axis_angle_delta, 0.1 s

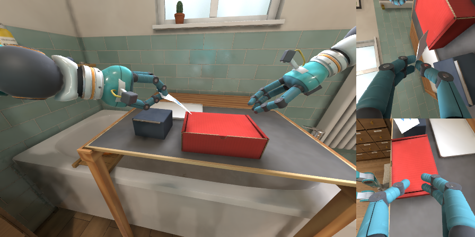R 545 -207 150, 11 69 -71, 98 -17 -1, 22, tips 0 -20 146, 12 19 147, -12 19 147. L 528 80 187, 69 -66 -30, -11 31 -94, 0, tips 0 7 145, 12 -6 147, -12 -8 146. Base. Head 4 27. Camera 199 6 279, 89 6 -46, 7 -100 0

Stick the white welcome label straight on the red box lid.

right position: 0.0 0.0 0.0; gripper: 2.2; thumb: 0.0 0.0 0.0; index: 0.0 0.0 0.0; middle: 0.0 0.0 -0.1
left position: 0.4 -2.6 0.2; rotation: 0.22 0.13 -0.97 8.8; gripper: 0.0; thumb: 0.0 -0.8 -0.4; index: 0.0 0.7 -0.2; middle: 0.0 0.6 -0.2
base: 0.0 0.0 0.0
